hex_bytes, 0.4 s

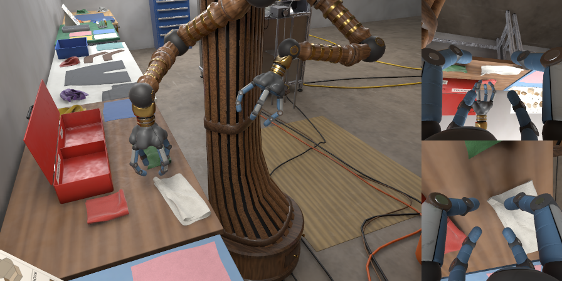R -235 663 948, 0 100 0, 73 0 -69, 69, tips 0 -44 179, 44 0 178, 0 46 178, -43 0 179. L 152 549 1120, -49 82 -30, 87 40 -29, 100, tips 0 60 179, 60 0 179, 0 -60 179, -60 0 179. Base. Camera 1599, -2 51 86, 100 3 0

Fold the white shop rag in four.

7F67CA7F97FF800855B1F80082A7F97DC8007FA8007C57F98278007F98008008008008008007CA800800800800800800800800800800800800800800800
